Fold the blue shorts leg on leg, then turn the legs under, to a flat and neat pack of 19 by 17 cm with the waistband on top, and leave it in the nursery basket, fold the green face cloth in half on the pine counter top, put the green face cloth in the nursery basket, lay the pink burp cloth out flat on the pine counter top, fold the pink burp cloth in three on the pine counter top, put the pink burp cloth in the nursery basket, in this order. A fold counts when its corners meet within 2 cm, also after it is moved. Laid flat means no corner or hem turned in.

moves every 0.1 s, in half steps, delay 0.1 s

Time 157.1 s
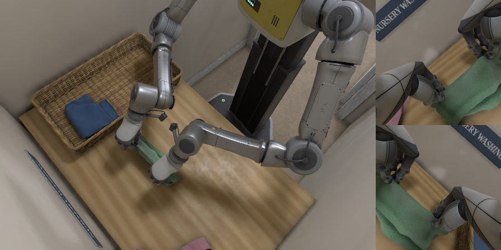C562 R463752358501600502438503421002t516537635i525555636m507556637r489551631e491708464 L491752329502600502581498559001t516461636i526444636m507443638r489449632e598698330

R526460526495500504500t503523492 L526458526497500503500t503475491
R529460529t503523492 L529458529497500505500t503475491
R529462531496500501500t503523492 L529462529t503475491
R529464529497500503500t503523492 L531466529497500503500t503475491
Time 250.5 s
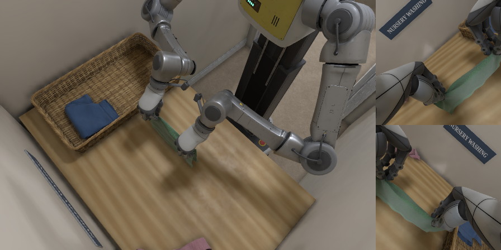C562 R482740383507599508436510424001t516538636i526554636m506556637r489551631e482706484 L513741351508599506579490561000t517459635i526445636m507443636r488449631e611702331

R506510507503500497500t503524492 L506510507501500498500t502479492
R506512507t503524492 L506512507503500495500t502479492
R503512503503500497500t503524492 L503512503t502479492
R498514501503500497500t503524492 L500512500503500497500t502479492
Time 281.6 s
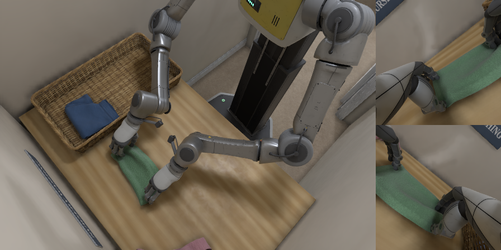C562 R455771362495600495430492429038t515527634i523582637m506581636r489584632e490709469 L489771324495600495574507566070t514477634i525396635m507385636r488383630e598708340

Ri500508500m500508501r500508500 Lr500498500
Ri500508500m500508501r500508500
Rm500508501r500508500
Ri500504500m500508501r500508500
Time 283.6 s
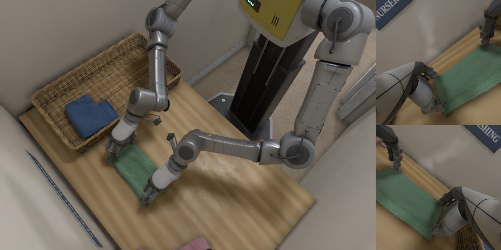C562 R454765361497600496430495428063t515527634i524600637m507613636r489613631e487707470 L488765324496600497575505566074t514478634i525397635m507379634r488380630e598705337

R497474480505494496500 L480474501505506495500
R496478478505492495500 L477476500505508495500
R496482478503492495500i500501500 L477480500503508495500
R497484480503494497500 L479484500503506495500
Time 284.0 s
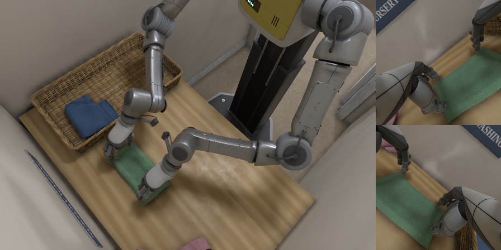C562 R454760357500600500434500425063t515527634i524601637m507613636r489613631e484702465 L484760323500600500578500563074t514478634i525396635m507379634r488380630e593702335

R495486483505494496500 L479488500505504495500
R495488481505496496500i500501500 L481490497505504496500
R495494483503496497500 L481490497503506497500
R496494487503496497500 L485494498
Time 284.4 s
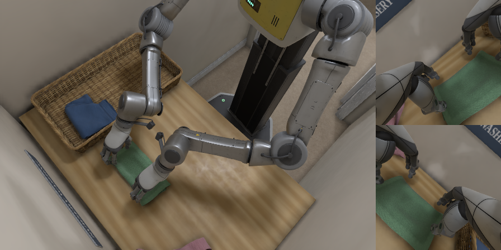C562 R453758352503600503437504423064t515527634i524602637m507613636r489613631e483698459 L479759323503600503580496560074t514478634i525397635m507379634r488380630e588698334

R498496494i500501500 L490496501501502498500
hold
hold
Ri500501500
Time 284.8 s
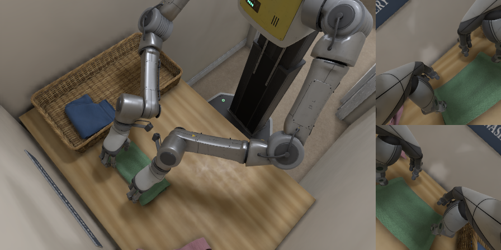C562 R452758351504600505438506422065t515527634i524603637m507613636r489613631e483696456 L477758322505600504581494558074t514478634i525396635m507379634r488380630e585697333

hold
R501498502i501502500 Lt500503500i500499500m500501500
Lt498511502i500496501m500502501r500501500
Ri500503500 Lt497518501i500494501m500505501r500503501
Ri500503499 Lt496525499m500506501r500505501
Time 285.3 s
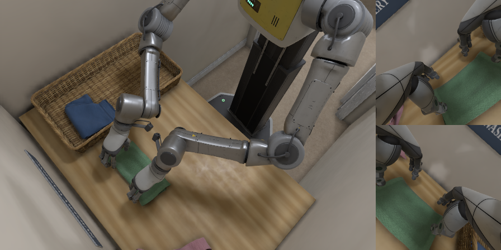C562 R452758351504600505438506422066t515527634i525606637m507613636r489613631e483696456 L477758322505600504581494558083t512486636i525393636m507381635r488381630e585697333

Ri500505499 Lt497521497i500496499m500505500r500505501
Ri500504499 Lm500503500
Ri500504499
Ri500504499
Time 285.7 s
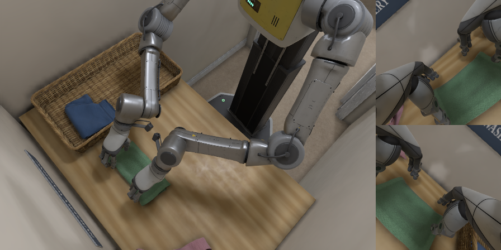C562 R452758351504600505438506422068t515527634i524609636m507613636r489613631e483696456 L477758322505600504581494558104t509509633i525388635m507387635r488386631e585697333

hold
Rt499497501
Rt498488502
Rt496477501
Rt495472499
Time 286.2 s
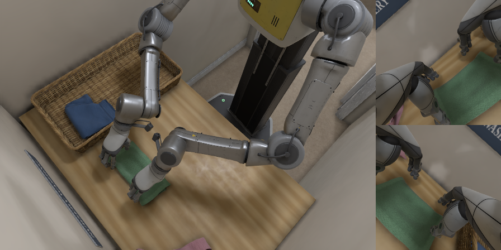C562 R452758351504600505438506422077t513519636i524611635m507613636r489613631e483696456 L477758322505600504581494558104t509510633i525388635m507387635r488386631e585697333

Rt497478498
Rt498485497
hold
hold
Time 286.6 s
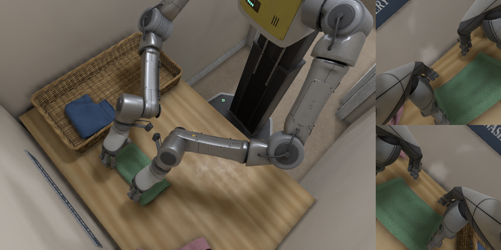C562 R452758351504600505438506422104t509492634i524611635m507613636r489613631e483696456 L477758322505600504581494558104t509510633i525388635m507387635r488386631e585697333

R498498501t500501500i500501500m500499500r500499500 L498498501t500497501i500503501m500501500r500502500
R495498497t501504501i500497500m500496500r500496500 L497498497500498500500t501493501i500507501m500505500r500505500
R495500495t501507501i500493501m500492500r500493500 L495498495t502490500i500509500m500508500r500508500
R495500495t501509500i500491500m500490500r500490500 L494500493500496500500t502490500i500510500m500510500r500510500
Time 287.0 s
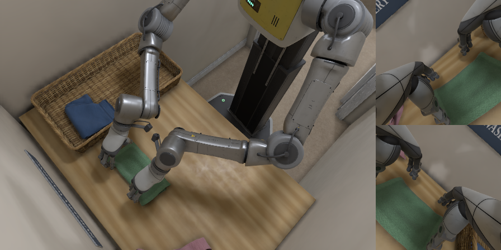C562 R451758350504600505438506422100t509493634i524609636m507610636r489610631e483696455 L477758322505600504580494559097t510505634i525393636m507390635r488390631e584697334

R495500495500502500500t502510500i500490500m500489500r500490500 L494500493498496501500t502491499i500509499m500510500r500510500
R493500496t502510500i500490500m500489500r500490500 L494500493498496501500t502491500i500510500m500511500r500510500
R495502495t502510500i501491500m500490500r500490500 L494502493t502490500i500510500m500511500r500511500
R493502496t502510500i501490500m500490500r500489500 L492502492500498500500t502489500i500511500m500511500r500511500
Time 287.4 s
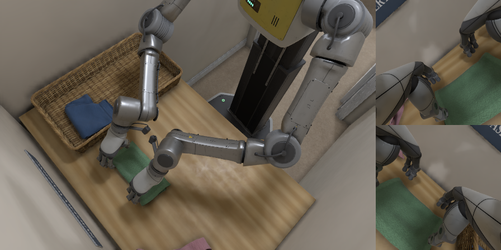C562 R450759349504600505437506422074t511506634i524596636m507596636r489597631e484695453 L475759320505600504579494561071t512492634i525406635m507404635r488404631e582697334

R492502494t502510500i500490500m500490500r500489500 L492502492500498500500t502489500i500511500m500510500r500511500
R493504496t502510500i500490500m500489500r500489500 L494504493t501491500i500505500m500510500r500510500
R495506495t501509500i500495500m500495500r500495500 L494506493t500498500i500505500m500505500r500505500
R495506495t500502500i500495500m500495500r500496500 L493506491t500498500i500504500m500505500r500504500
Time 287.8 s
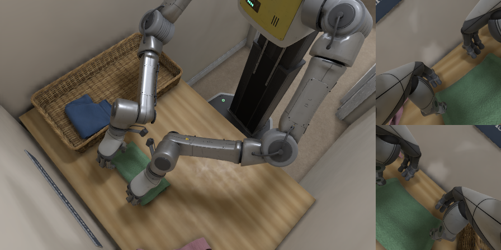C562 R448760347504600505437507422048t513518634i525583636m507583636r489583631e485693450 L474760318505600504578494562046t514480634i525417635m507417635r489417631e580696335

R495508495t500502500 L493506491t500502500i500501500m500500501
R495508497i500496499r500498500 L494508493t500496500i500502500m500502500
R495510497t500509499i500494499m500497499 L494508493t500500501i500501500
R496510499t500501500i500500499m500500499 L496510495t500499500
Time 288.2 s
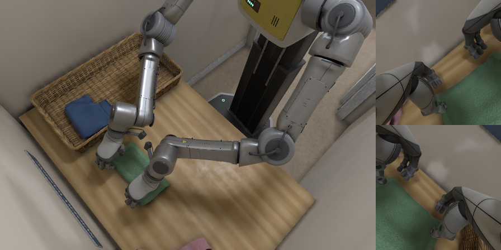C562 R447762345504600505437506422041t514521634i525578635m507579636r489580631e486693447 L472762315505600504578494562042t514479634i525421635m507420636r489420631e578696336

R498510501i500502500 L497510497t500493499i500504499m500503499
R500510500m500501500 L499510498t500499500i500499500m500501500
R501510502t500499500 L500510500i500499500
R502508501 L501510502
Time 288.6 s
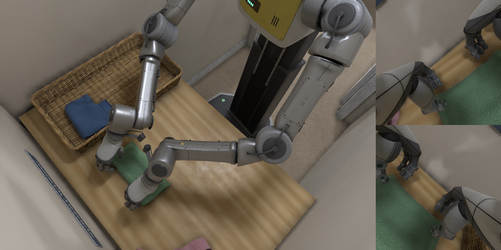C562 R446765345504600505437506422040t514522634i525579635m507579635r489580631e488692444 L471765314505600504578494562038t514476634i525422635m506422635r489420631e576696337

R501508504 L501508504t500501500m500499500
R501506504 L502508501
R501506504 L502508501500498500500
R503506503 L501506502e488496503
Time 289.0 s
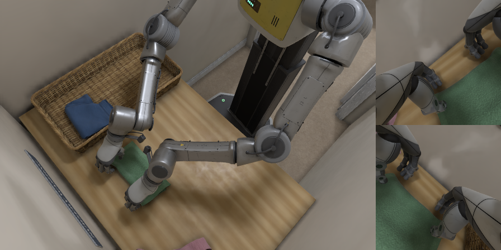C562 R446767345504600505437506422040t514522634i525579635m507579635r489580631e489692443 L471768314505600504578494562041t514478634i525421635m507421635r489420631e576697338

R503506503 L501506504
R503506503500502500500 L501506502
R503508503 L503510503
R503510503 L502512501
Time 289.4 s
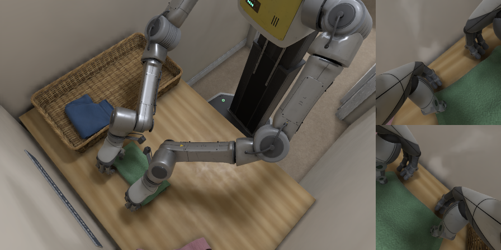C562 R446770344504600505437506423040t514522634i525579635m507579635r489580631e490693442 L471770314505600504578494563041t514478634i525421635m507421635r489420631e575697339

R502512506 L502512501
R502508506 L501508502
R501504504 L501504504
hold
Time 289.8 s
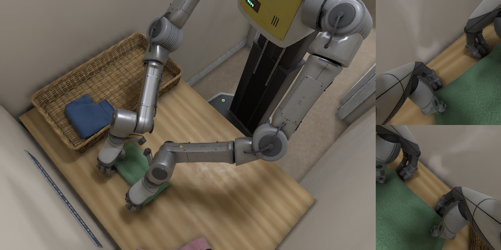C562 R446772345504600505437506423040t514523634i525579635m507579635r489580631e492693441 L471772314505600504578494563041t514478634i525421635m507421635r489420631e575698340

hold
hold
R504500507t500503500i500498500m500497500r500496500 L504500505t500497500i500503500m500503500r500503500
R505500509t501504500i500496500m500496500r500495500 L506500507t501495500i500504500m500505500r500505500
R507500510t501504500m500496500r500495500 L506500507i500504500
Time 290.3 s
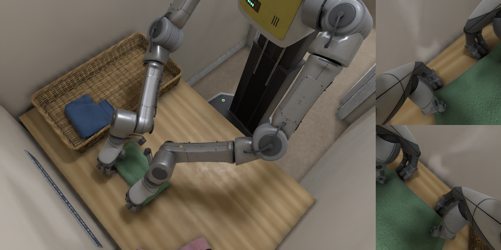C562 R446772345504600505437507423039t514523634i525579635m507578635r489579631e492693440 L471772314505600504578493563039t514477634i525422635m507421635r489421631e575698340

R507500510t501503500i500496500m500496500r500495500 L506500507t501496500i500504500m500505500r500505500
R507500509t500503500i500496500m500496500r500495500 L507500509i500504500m500505500r500504500
R507500509t500502500i500496500m500496500r500495500 L507500509t500497500i500504500m500505500r500504500
R507500509t500502501i500496501m500496501r500495500 L507500509t500497500i500504500m500505500r500504500
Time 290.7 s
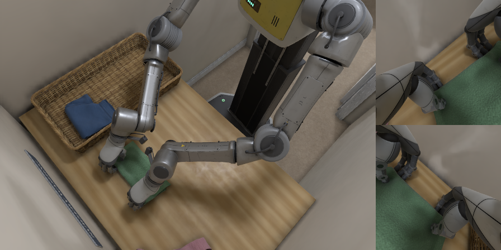C562 R447772346504600505437506423029t515528634i525573635m506573635r489572631e491694443 L472772315505600504578494563028t515472634i525427635m506428635r489427631e576698340

R507500510t500502501i500496501m500496501r500495500 L508500506i500504500m500505500r500504500
R507500510t500502501i500495500m500495500r500494500 L508500506t500497500i500504500m500505500r500504500
R507500510t500503500i500493499m500494499r500494500 L508500506t500498501i500504500m500505500r500504500
R507502510t501504500i500493499m500494499r500494500e495498504 L508502508t500498501i500505500m500505500r500504500
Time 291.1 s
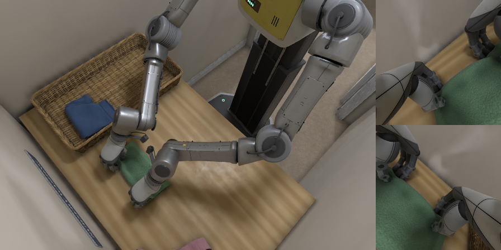C562 R448772347504600505437506423019t516533634i525568636m506568636r489566632e490695445 L473772316505600504578494562019t516468634i525432635m507434635r489432631e577699339

R507500509i500494500m500495500r500494500 L508502506t500497501i500505500m500505500r500505500
Rt500502500i500495500m500496500r500494500 L505502505t501496500i500505500m500506500r500505500
R504502505t500503501i500495500m500495500r500494500 Lt501496500i500505500m500506500r500505500
Ri500494500m500495500r500494500 L503502503t501495500i500506500m500507499r500505500
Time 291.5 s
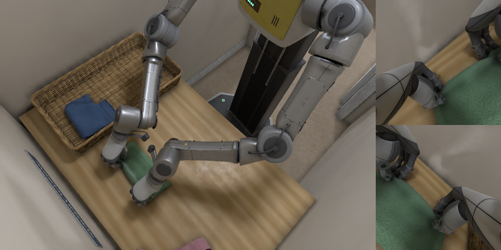C562 R448772348504600505437506423008t516537634i525561636m507562636r489558632e489696447 L474772317505600504578494563009t516464634i525437636m507439636r489438631e579699339

Rt501504500i499493499m500494499r500495499 Li500506500m500507499r500505500
R503502503t501507500i499492499m500493499 Lt500499499i500507499r500505500
Rt501503499i499496499m500493499 Li499508498m499503498r500505500
Rm500492499 Lt501490498m499505498r500505500
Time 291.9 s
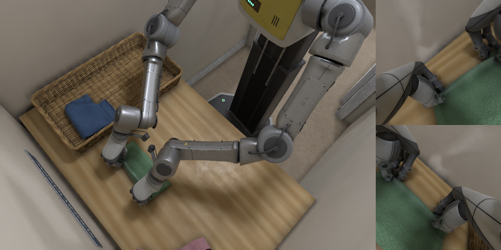C562 R449771348504600505437506423004t516537635i526558636m507558637r489552631e489696447 L474771317505600504578494563005t516464635i526442637m507442637r489444631e579699339

Rt502514496i498491497m499494497 Lt502479494i497509496m499507496
Rt503525492i497486495m499493495 Lt504470490i496514494m499510495
Rt504533488i496482493m499491494 Lt504470488i496515493m499511494
Rt504532488 Lt503471488
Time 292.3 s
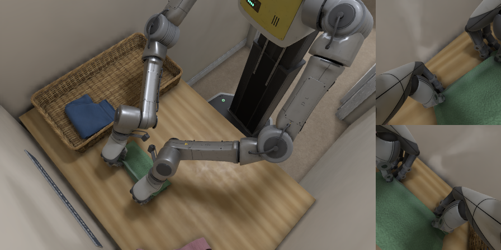C562 R449771348504600505437506423002t516538635i526556636m507557637r489551631e489696447 L475771317505600504578494563002t516462635i524444636m506443637r489448632e579699339

Rt504531487 Lt503472489i498516493
Rt504532487i492487494 Lt503473489
Rt504532487 Lt503473489
R503496503t504531488m498489495 L503496503t503473489
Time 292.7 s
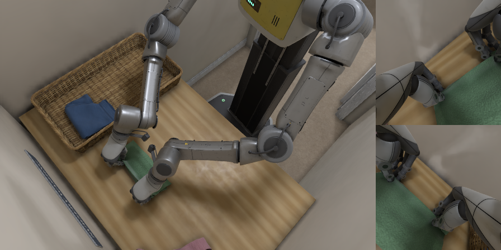C562 R449771348504600505437506423000t517539635i529553635m508557637r489551631e489696447 L475771317505600504578494562001t517460635i524443636m505443637r489449632e579699339

R505486505t504530488i494484493 L505484505t503473489
R506476507498500501500t504530488i494483493 L508474506498500501500t503473489
R508466508t504530487 L509466510t503473489
R510462512t504530488 L511462511t503473489
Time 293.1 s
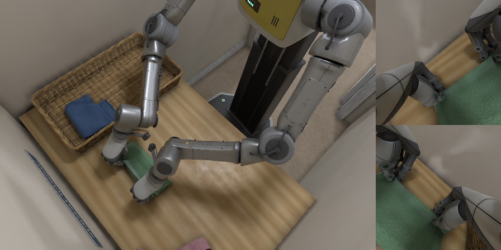C562 R449769348504600505437506423000t517541635i530554636m506557637r489551631e487696449 L475769318505600504578494563000t517460634i525443636m505443636r489449632e580699338

R512462513t504530487 L511462511t503473489
R512460513t504530487 L514460513t503473489e510488483
R512458513t504530487 L514458515500500500500t503473489e514488482
R514456515t504530487 L516456519t503473489e515490486
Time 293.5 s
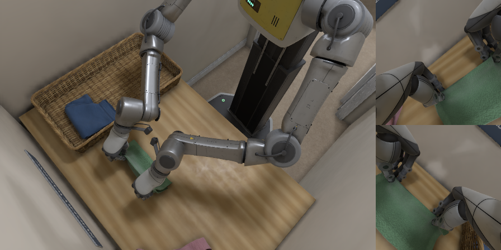C562 R451761350504600504437505423000t517540635i530553635m506557637r489551631e484697455 L477761320504600503578495563000t517460634i525443636m505443636r489449632e584698335

R517454516t504530487 L519454517500502500500t503473489e515490486
R520452519t504530487 L522452521t503473489e514490484
R523452523t504530487 L523452523500502500500t503473489
R523456525500500500500t504530487 L524456527t503473489
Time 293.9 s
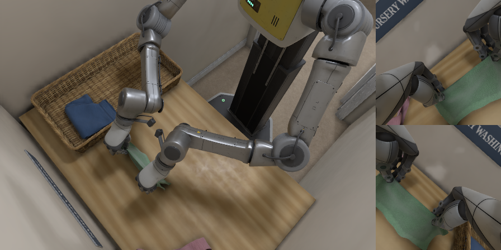C562 R455752353503600504437505423000t517540635i530553635m506557637r489551631e481696460 L481752323504600503578495562000t517460634i525443636m505443636r489449632e589696331

R525460524t504530487 L526460526t503473489
R528466527t504530487 L531468529501502498500t503473489
R531472529t504530487 L533474530t503473489
R534478532t504530487 L536478534t503473489
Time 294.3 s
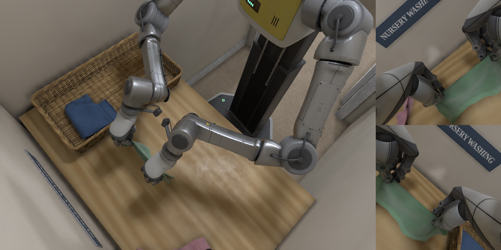C562 R460743358503600503437505423000t517540635i530553635m506557637r489551631e479697466 L487743329504600503579495561000t517460634i525443636m505443636r489449632e593696329

R537480535t504530487e494502524 L537480537t503473489
R537482537502500499500t504530487e494502524 L540484539501500498500t503473489
R538488539503500497500t504530487 L540486539t503473489
R539494537t504530487 L540492539501500498500t503473489
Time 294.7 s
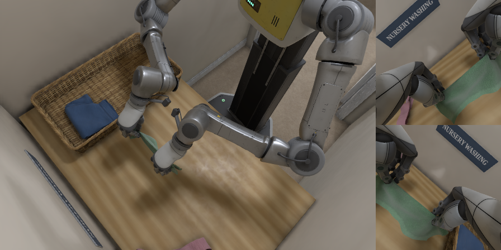C562 R467739365503600504436505423000t517540635i530553635m506557637r489551631e478699472 L494739336504600503579495561000t517460634i525443636m505443636r489449632e599697329

R537496535503500497500t504530487 L537496537501500498500t503473489e516504500
R536500534t504530487 L535498536503500497500t503473489
R534500532503498497500t504530487 L534500534t503473489
R531500531t504530487 L531500531501502496500t503473489
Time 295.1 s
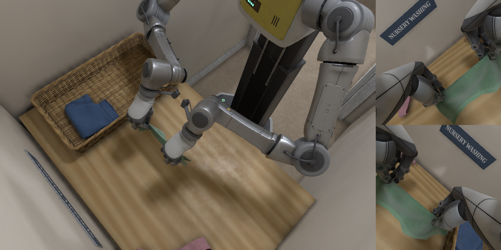C562 R475738373505600505436507423000t517540635i529553635m506557637r489551631e479702477 L502739344505600505579493561000t517460634i525443636m505443636r489449632e604699329

R529500529503500497500t504531487 L531500529501502496500t503473489
R528502527t504531487 L528502527503502495500t503473489
R526504526503500497500t504530487 L526504526t503473489
R523504523t504530487 L523504525503502497500t503473489
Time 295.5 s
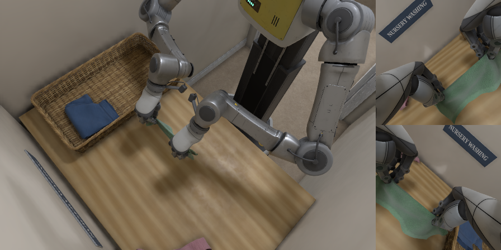C562 R481739379506600507437510423000t517540635i529553635m506557637r489551631e481705481 L509739350508600506579490560000t517460634i525443636m505443636r489449631e607701330

R520504519504500499500t504531487 L523504523t503473489
R514502515t504531487 L516502514501500498500t503473489
Rt504531487 Lt503473489
Rt504531487 Lt503473489
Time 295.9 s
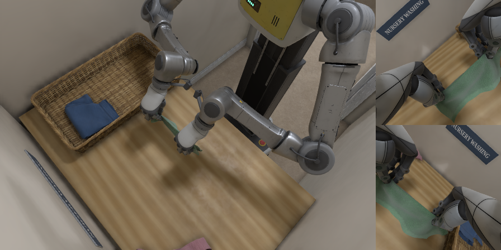C562 R485740383507599509437512423000t517540635i529553635m506557637r489551631e482706484 L513740354509599507579488560000t517460634i525443636m505443636r489449631e610702331

Rt504531487 Lt503473489
Rt504531487 Lt503473489
Rt504531487 Lt503473489
Rt504531487 Lt503473489
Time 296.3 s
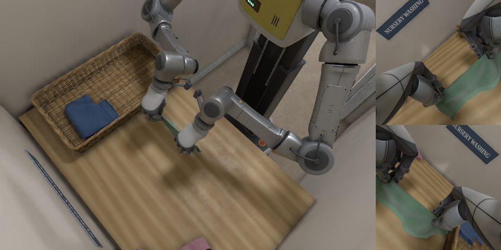C562 R485740383507599509437512423000t517540635i529553635m506557637r489551631e482706484 L513740354510599507579488560000t517460634i525443636m505443636r489449631e609702331

Rt504531487 Lt503473489
Rt504531487 Lt503473489
Rt504531487 Lt503473489
Rt504531487 Lt503473489
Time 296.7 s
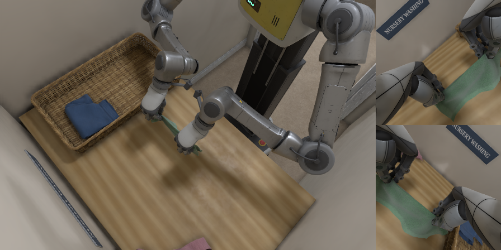C562 R485740383507599509437512423000t517540635i529553635m506557637r489551631e482706484 L513740354510599507579488560000t517460634i525443636m505443636r489449631e609702331

R503500503t504531487 L501500504t503473489
R503506503501500498500t504531487 L503506503501500498500t503473489
R504510505503500497500t504531487 L504512505t503473489
R503514503503500497500t504531487 L503514503501500498500t503473489
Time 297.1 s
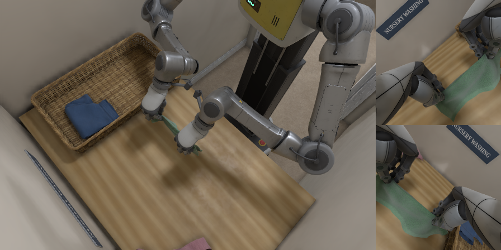C562 R486741383508599510437513423000t517540635i529553635m506557637r489551631e483706484 L513741354510599508579487560000t517460634i525443636m505443636r489449631e609702331

R502514501503500497500t504531487 L501514502503502497500t503473489
R500514500503500497500t504531487 L498514501503502495500t503473489
R495514495503500497500t504531487 L495512495503500495500t503473489
R489514491503500497500t504531487e492490488 L492512492t503473489
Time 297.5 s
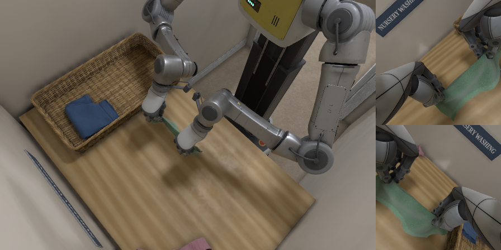C562 R486744383510599513437516424000t517540635i529553635m506556637r489551631e483707483 L513744354513599510579484559000t517460634i525443636m505443636r489449631e609703332

R486512487503500497500t504531487i492486494 L486512487501500498500t503473489
R484510488t504531487 L484512488501500498500t503473489
R484510488t504531487 L484510488t503473489
R486508487500500500500t504531487 L486508487502500499500t503473489e486492494
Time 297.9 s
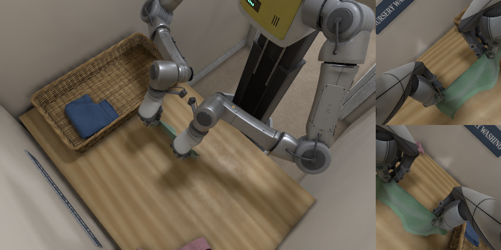C562 R483747381512598515438519424000t517540635i529553635m506556637r489551631e482705480 L510747352516598511579481559000t517460634i525443636m505443636r489449631e607702332

R484506486t504531487 L485508483t503473489
R481506484501500498500t504531487 L483508482t503473489
R481508484t504531487 L481506483500500500500t503473489
R481510484500500500500t504531487 L481508484t503473489
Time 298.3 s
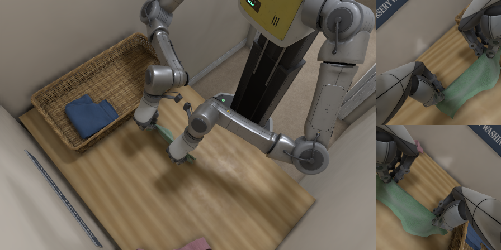C562 R479749377513598516438521424000t517540635i529553635m506556637r489551631e482704477 L507749348516598512579480558000t517460634i525443636m505443636r489449631e604701331

R481508483t504531487 L481508484t503473489
R481508484t504531487 L483510484t503473489
R483510484t504531487 L483510484500500500500t503473489
R483512484t504531487 L483512484t503473489
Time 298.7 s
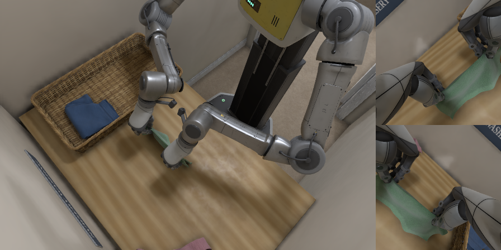C562 R475751373513598516438521424000t517540635i529553635m506556637r489551631e481703473 L503752344516598512579479558000t517460634i525443636m505443636r489449631e601701331

R481512484t504531487 L481512484t503473489
R481512484t504531487 L483512484t503473489
R484514486t504531487 L483512484t503473489
R484514486t504531487 L484514486t503473489
